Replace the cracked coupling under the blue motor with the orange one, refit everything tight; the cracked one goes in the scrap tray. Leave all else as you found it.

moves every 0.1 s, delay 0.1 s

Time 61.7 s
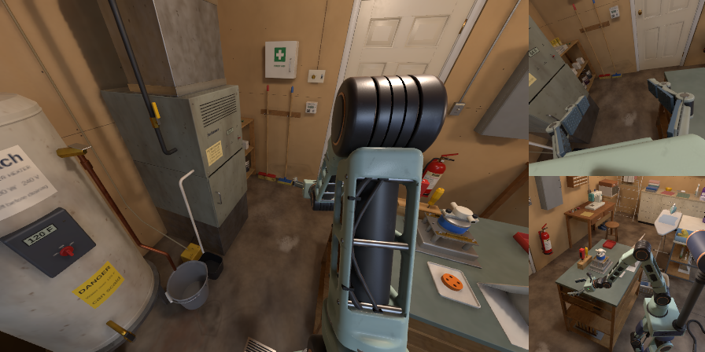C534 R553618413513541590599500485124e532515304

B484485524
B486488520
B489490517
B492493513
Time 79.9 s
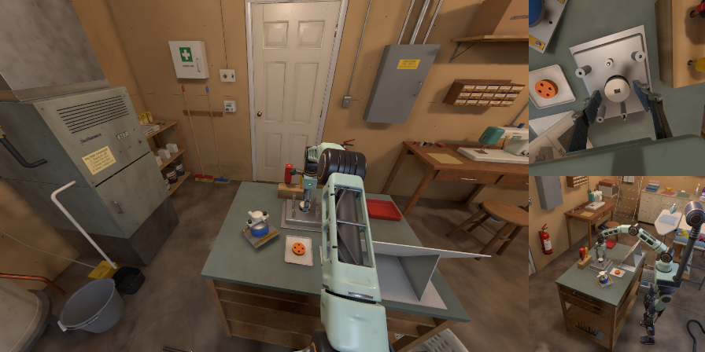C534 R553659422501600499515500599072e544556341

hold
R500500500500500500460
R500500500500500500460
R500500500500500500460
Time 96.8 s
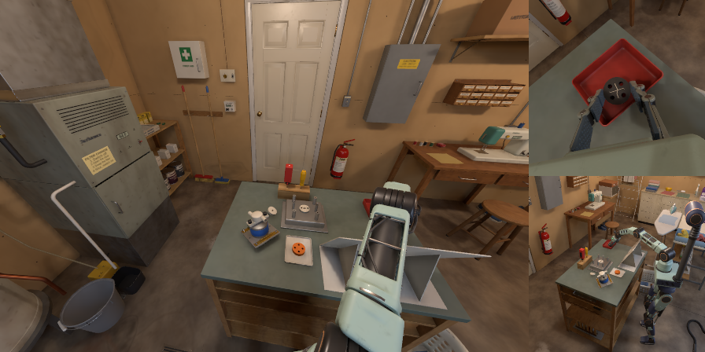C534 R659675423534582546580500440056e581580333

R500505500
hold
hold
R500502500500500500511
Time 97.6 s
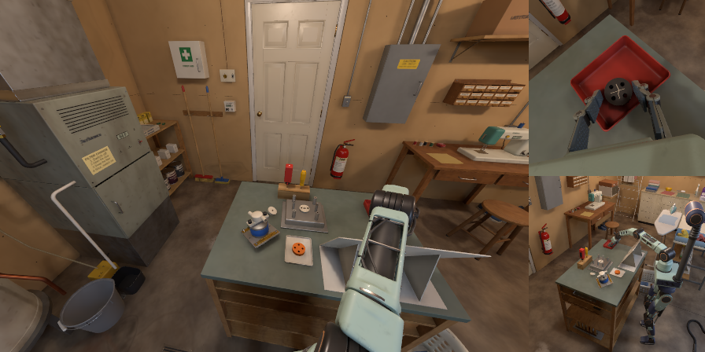C534 R659678423534582546580500440067e581582333

hold
R500485500
R497472499500499500506
R484467496498493499500e489463497
R468474491495487498500e487455494
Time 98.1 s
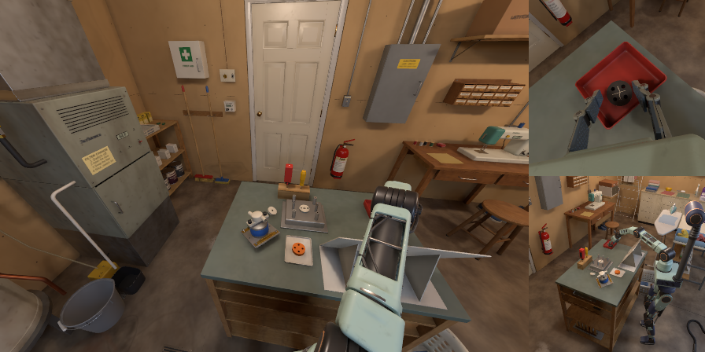C534 R659672423534582546580500440069e580577333

R456481489493481497500
R449490487492478497500
R447495486491477497500
R446495486491476497500
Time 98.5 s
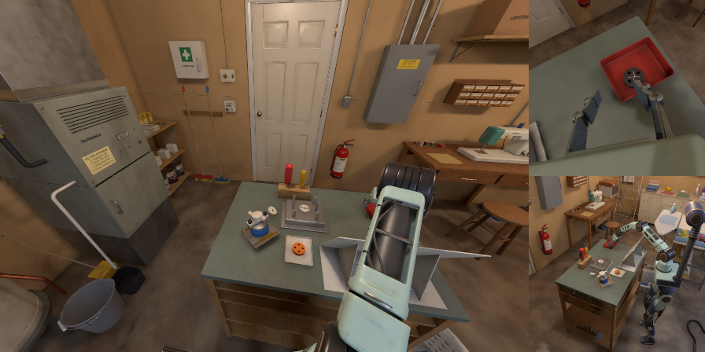C534 R641663418526585547593492463073e575557329

R446495486491476498500
R446495485491476498500
R446495485491476497500
R447496484491476497500
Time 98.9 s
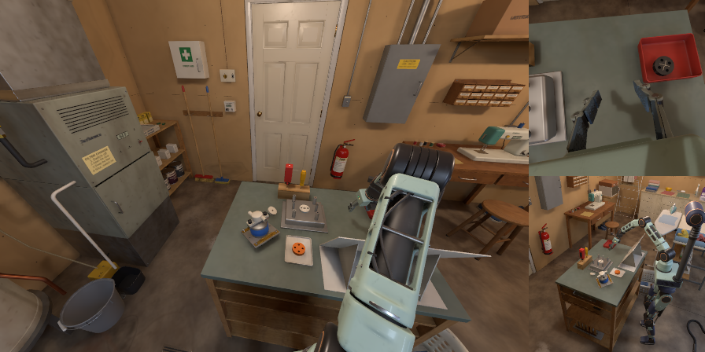C534 R618661412514589543599485499073e570544323

R447498482491476497500
R447499479491476497500
R448501477491476497500
R450502475491475497500
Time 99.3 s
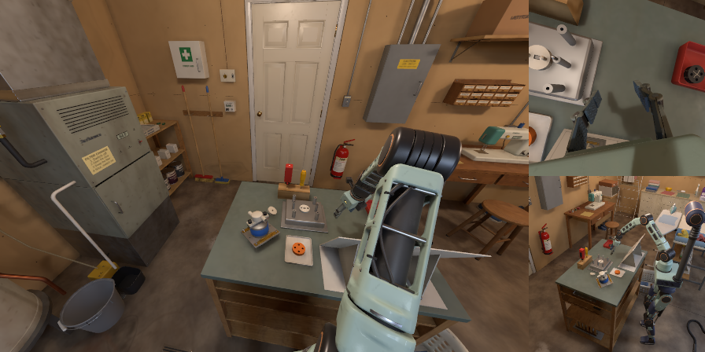C534 R595659404505594535592482536074e563536320

R453503473491476497500
R452504471491476498500
R454505471491477498500
R454506471491477497500e478491499
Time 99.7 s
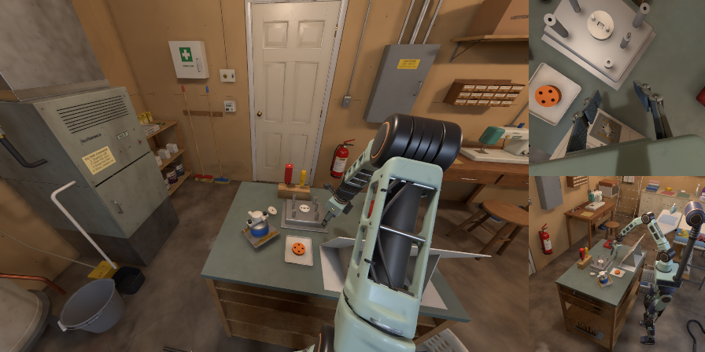C534 R573660392499597523571485569073e557529317

R453505470491477497500
R454505470491477497500
R454505470492477497500
R456506471492478497500
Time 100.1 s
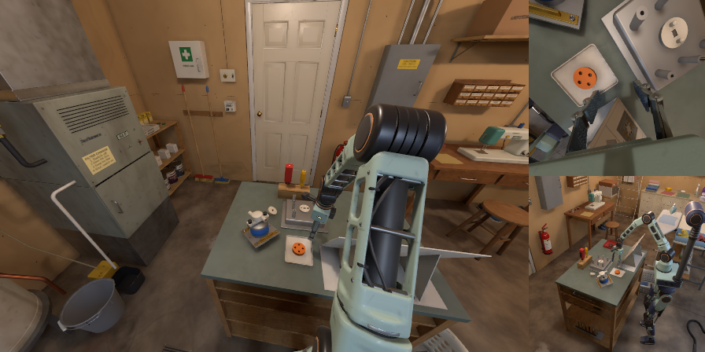C534 R553662379498600510542492590074e547526316

R469509480494484498500
R481512488496490499500
R492509495
hold
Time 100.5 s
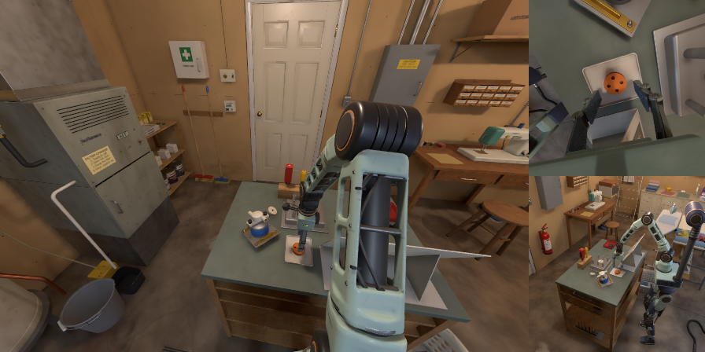C534 R539666370500600501518499598073e540525317

hold
hold
R501509501
R501517500499500500500
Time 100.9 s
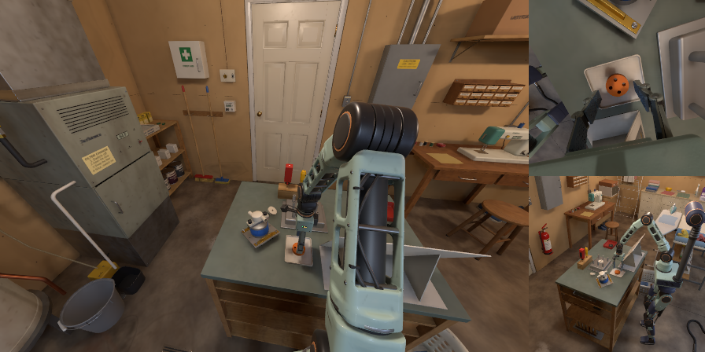C534 R538667369500600500517500598073e540526318

R501519500
R501516501
R501515500
R500513500
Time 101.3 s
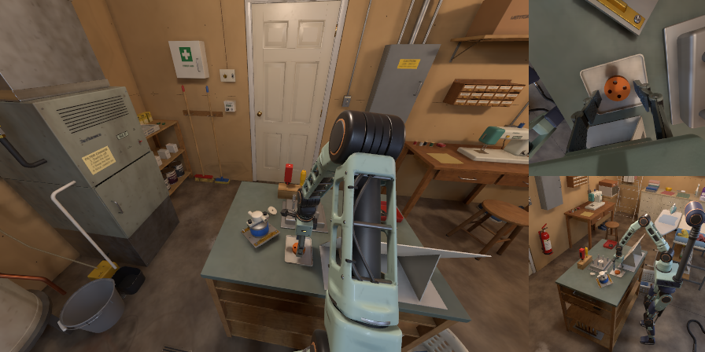C534 R538674370500600499517501598074e541530323

R500507500
hold
hold
R500500500500500500460
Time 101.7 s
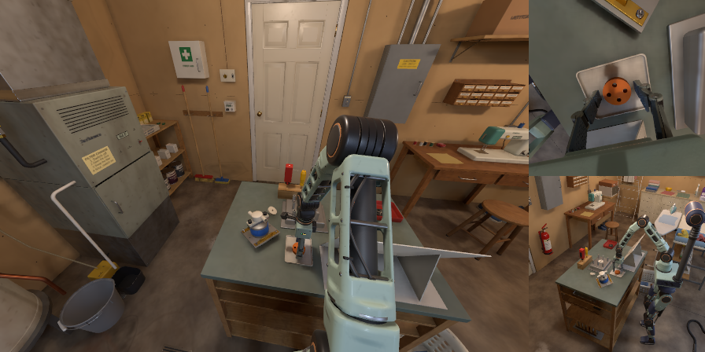C534 R538678370500600499517501598074e541532325

R500500500500500500460
R500500500500500500460
R500500500500500500460
R500500500500500500490
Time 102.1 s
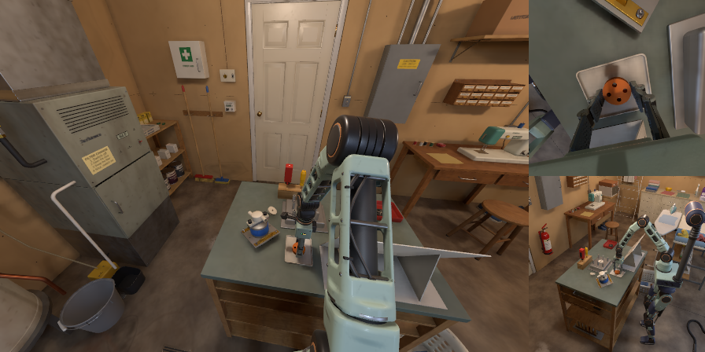C534 R538678370500600499517500598057e541532325

R500500500500500500490
R500499500500500500490
R500495500
R500491500
R500487500
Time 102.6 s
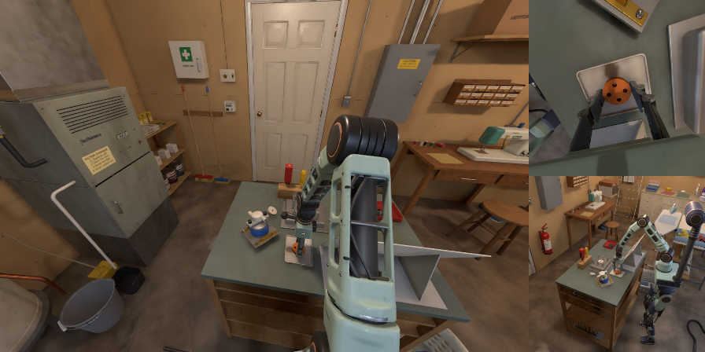C534 R538677369500600500517500598057e541532324

R500485500
R500483500
R500483500
R500489500
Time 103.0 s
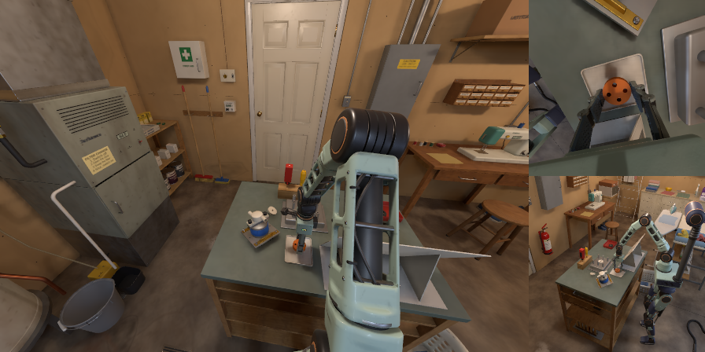C534 R538671370500600500517500598057e541528320

hold
hold
R500500500
R501499501
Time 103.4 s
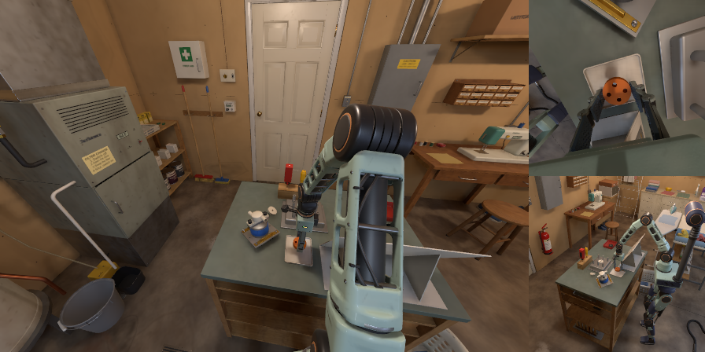C534 R538668370500600499517501598057e541526319

R503494510
R506488521
R509481532
R511477539500499500500
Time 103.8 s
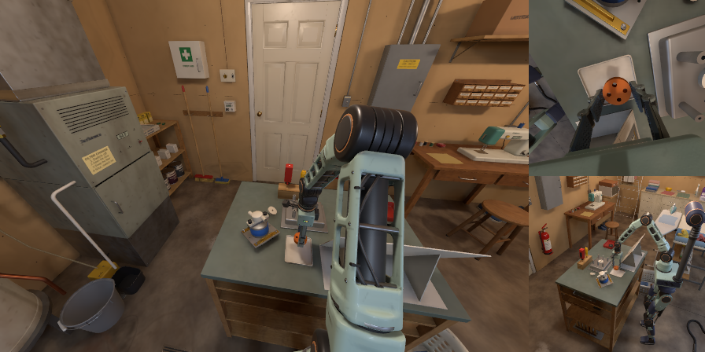C534 R540664376500600499517501598057e542527319

R512477541
R512478543
R512481545
R513486545
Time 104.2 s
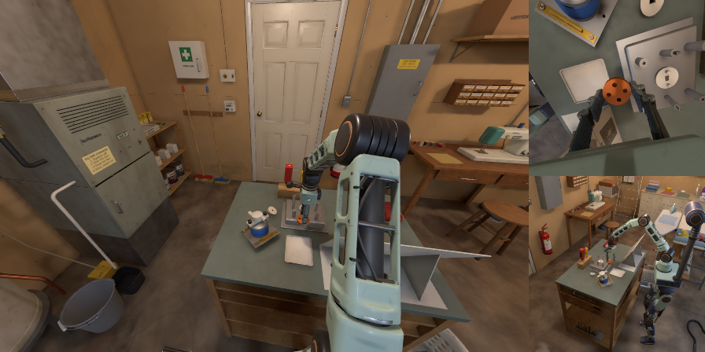C534 R545654394500600499517501599057e544531323

R514492547
R513500546
R511508542501499499500
R509513533
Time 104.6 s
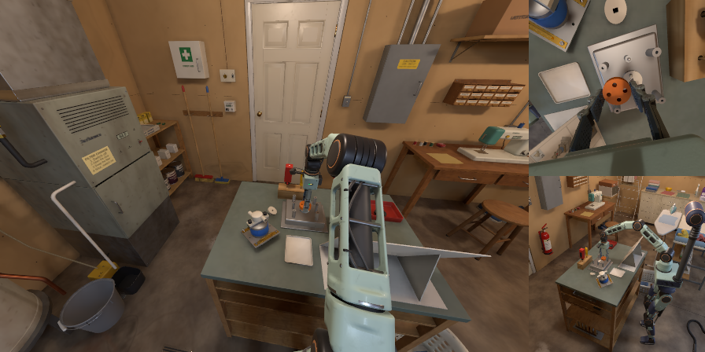C534 R551652414500600498516502599057e546544334

R506515520
R503515508
R501509502
R500502501
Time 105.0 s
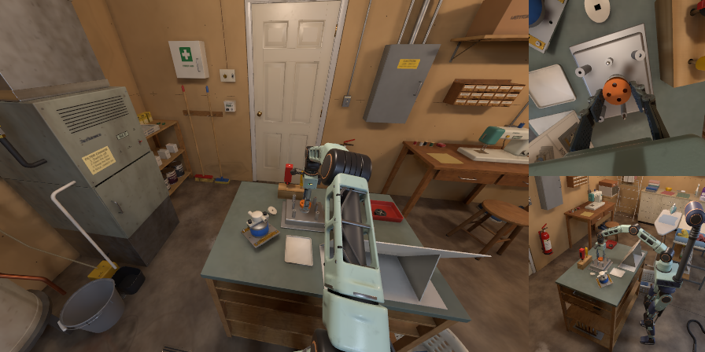C534 R553658422500600499515501599057e547556341

hold
hold
R499502500
R499504500
R500505500
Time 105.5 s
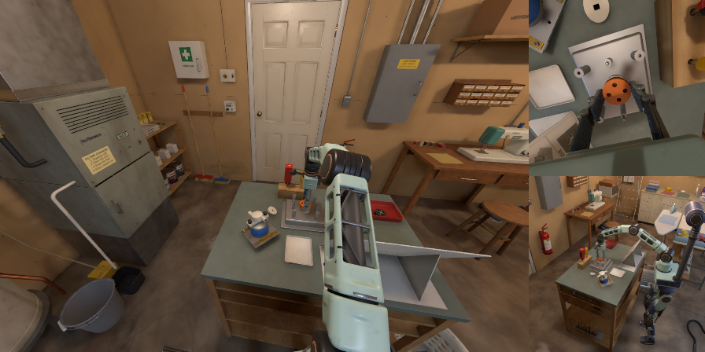C534 R553659422501600499515501599057e547557341

R500505500
R500505500
R500506499
R500506499
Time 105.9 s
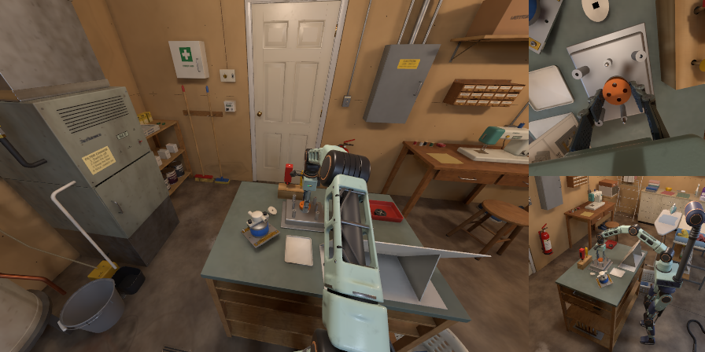C534 R553661422500600499515501599057e547558341

R500506500
hold
hold
R500501500
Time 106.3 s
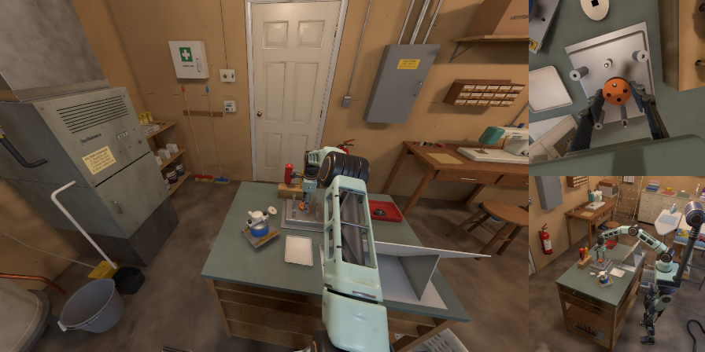C534 R553663422500600499515501599057e547559342

hold
R500501500500500500517
hold
hold
hold
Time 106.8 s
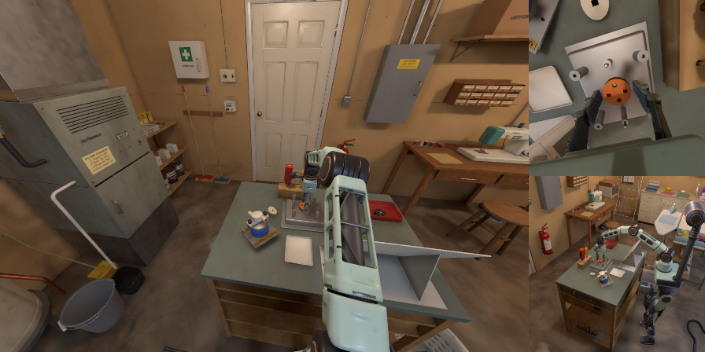C534 R553663422500600499515501599074e547559342

hold
hold
R500487500
R496474501500500501500
R482468503501500506497
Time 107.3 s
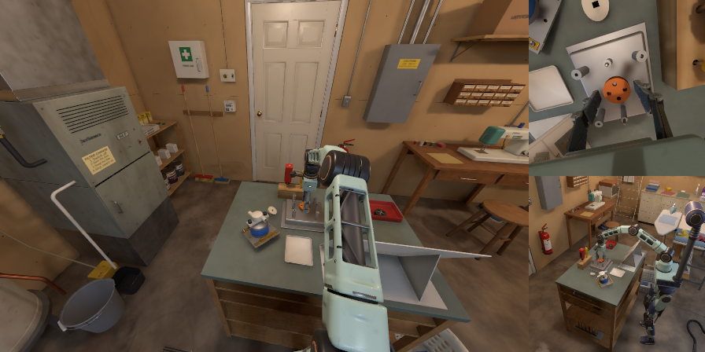C534 R553659422500600499515500599074e547558341

R467472505502500512500
R458479507502500514500
R455489508502500513500
R458507507501500513500
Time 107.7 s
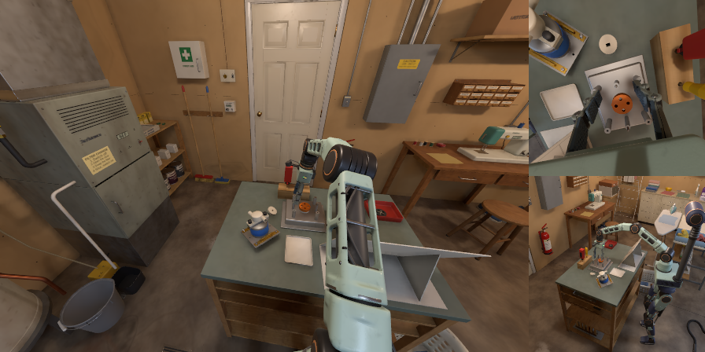C534 R538649425484599502515500599071e547553339

R463523506501500513500
R468534506502500514500
R471536505503500515500
R479531503502501511500
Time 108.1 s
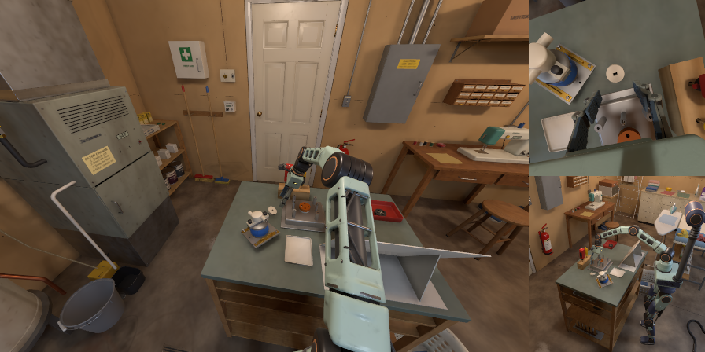C534 R522659427465593504515501599071e549560342

R486524502501501506500
R493513501501500503500
R498504500
hold
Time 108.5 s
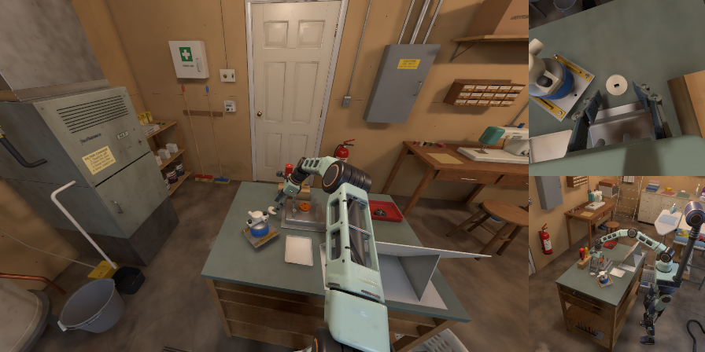C534 R517667428457590506516501599071e552568344

R500500500
R500502500
R497508500500499499500
R494514500
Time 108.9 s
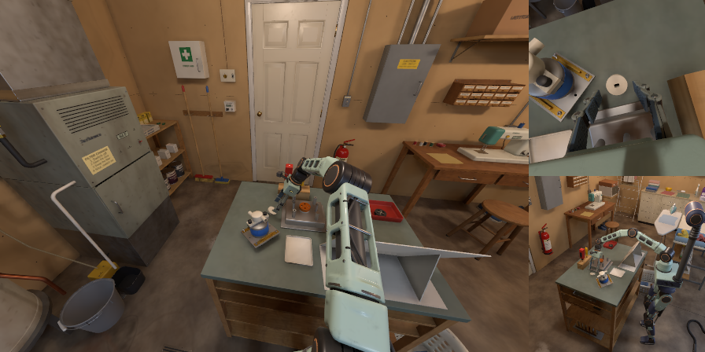C534 R517668428457590506515501599071e552568344

R492516501500499500500
R493514501
R494513501
R495511501
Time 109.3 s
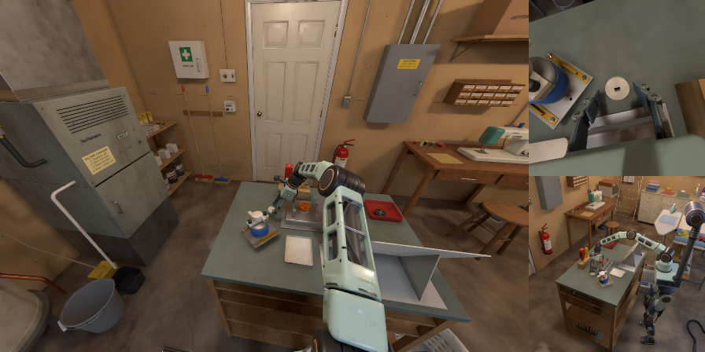C534 R513674428457590505514501599071e550572346

R497506500
hold
R500500500
R500500500500500500460
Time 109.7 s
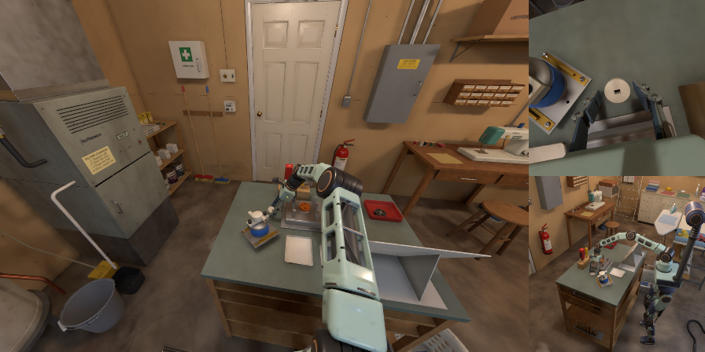C534 R512677428457590506514501599071e549574346

R500500500500500500460
R500500500500500500460
R500500500500500500460
R500500500500500500490
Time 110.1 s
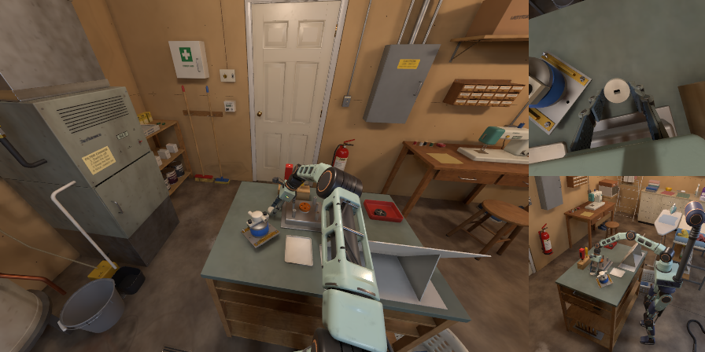C534 R512677428457590506514501599053e549574346

R500500500500500500490
R500499500500500500490
R500495500
R500490500
R500487500
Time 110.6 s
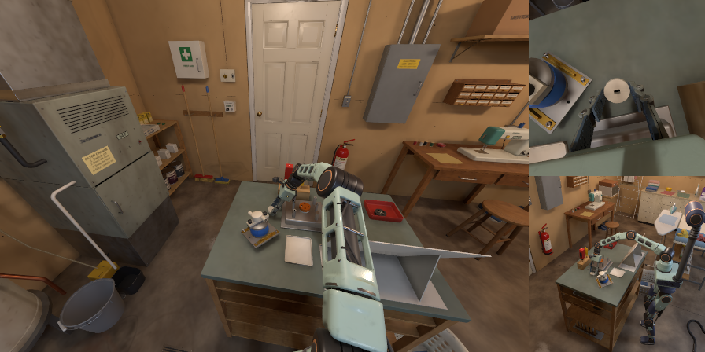C534 R512675428457590506514501599053e549573346

R500486500
R500483500
R500482500
R500489500
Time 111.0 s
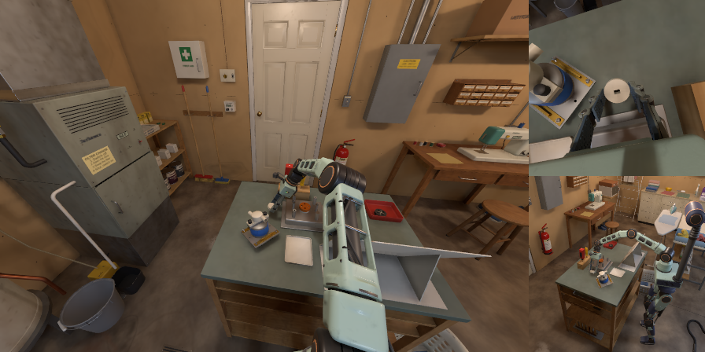C534 R512668428457590506514500599053e549569345

hold
hold
hold
hold
R507488499500500497500
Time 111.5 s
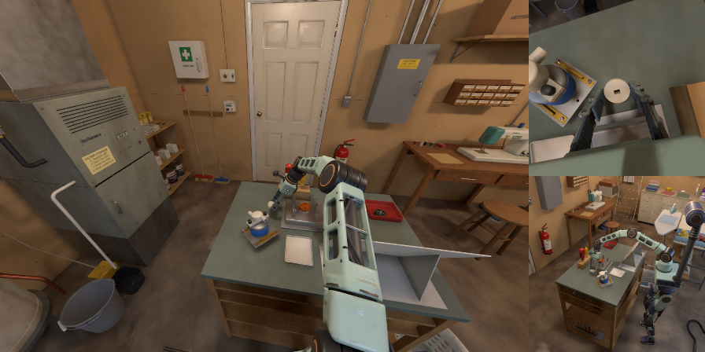C534 R512667428457590506514501599053e549568344

R515474497499500493500
R523461496498500489500
R528457496498500487500
R534459495498500486500
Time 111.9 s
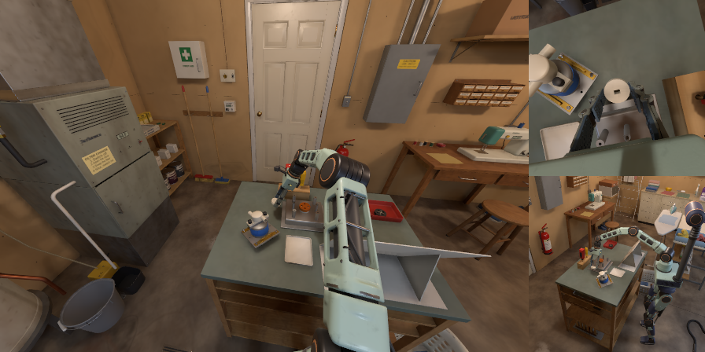C534 R518657427466594505514500599053e547560342

R541466493497500486500
R547486492497500487500
R550506493498500488500
R547518493498501489500
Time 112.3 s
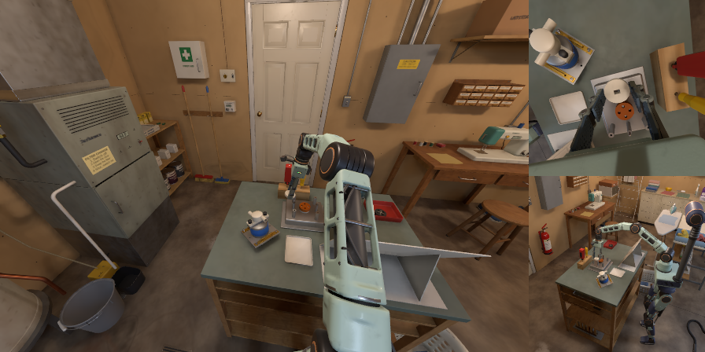C534 R536643425485599502515500599053e545552339

R541521494498501489500
R525522496499500492500
R509519499
R502511500
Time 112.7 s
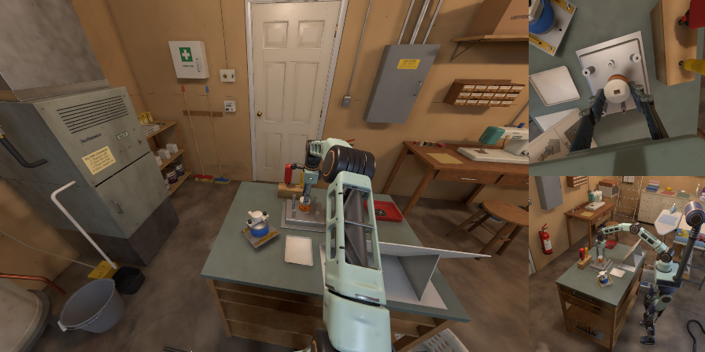C534 R553652422499600499515501599053e547554339

hold
hold
hold
R499502499
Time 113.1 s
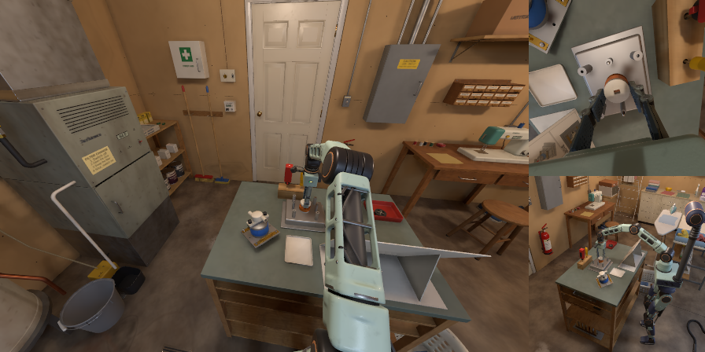C534 R553655422500600499515501599053e547555340

R500504499500499500500
R500504500
R500504500
R500505500
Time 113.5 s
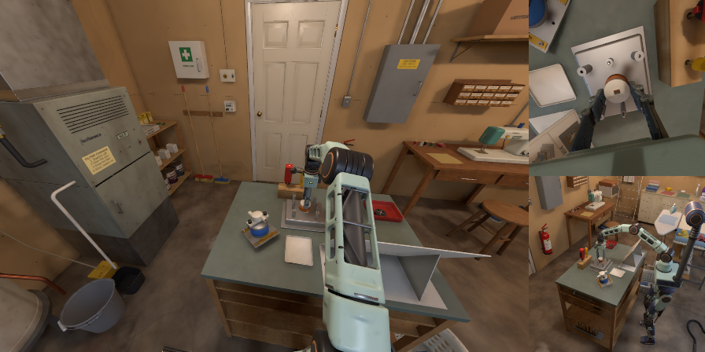C534 R553656422500600499514501599053e547555340

R500506500
R500506500
R500505500
R500503500
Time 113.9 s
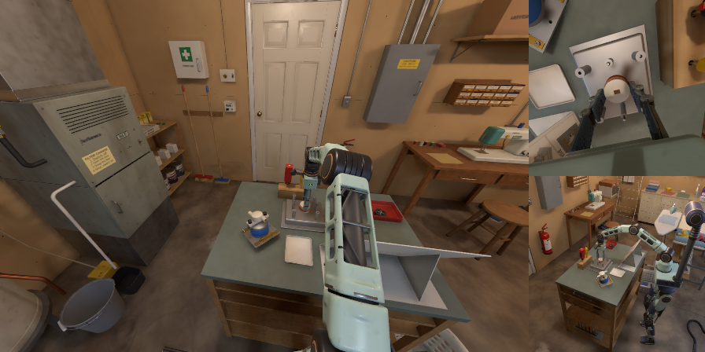C534 R553659422500600499514501599053e547556340

hold
hold
R500501500500500500519
hold
hold
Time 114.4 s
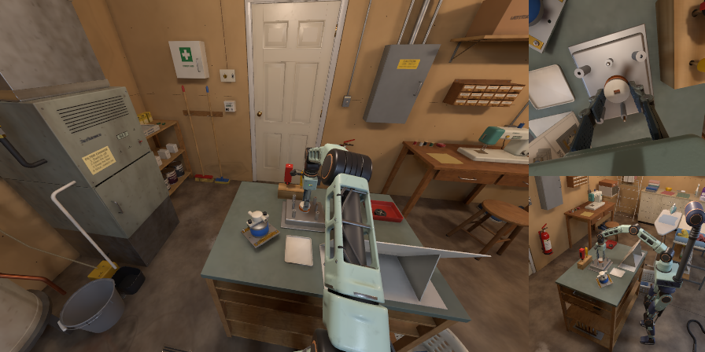C534 R553659422500600500514500599056e547556341

hold
hold
hold
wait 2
R499487499
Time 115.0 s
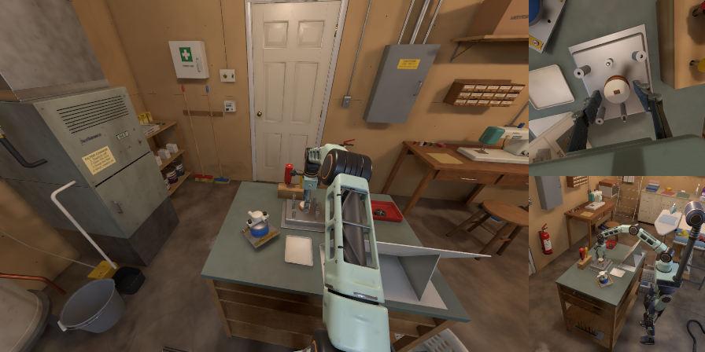C534 R553659422500600499514500599072e547557341

R497475497500502498540
R489474491504509492540
R481481484508517485540
R475484478511520482540
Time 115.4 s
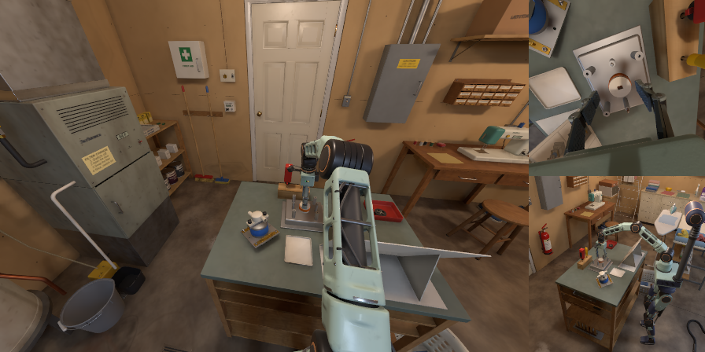C534 R550651419509600503524495597086e543549337

R473485476513520482532
R470484473516520484500
R465482470519517487500e437472461
R461482468521513495500
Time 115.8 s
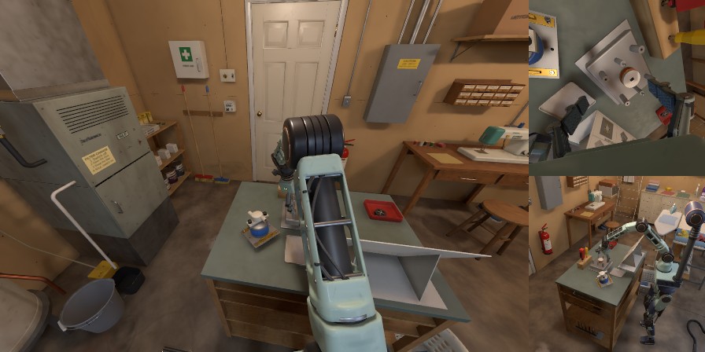C534 R538644408536592518547465581124e519532325

R458484469521509504500
R461491475519504515500
R462497481517500523500
R467501487514498527500
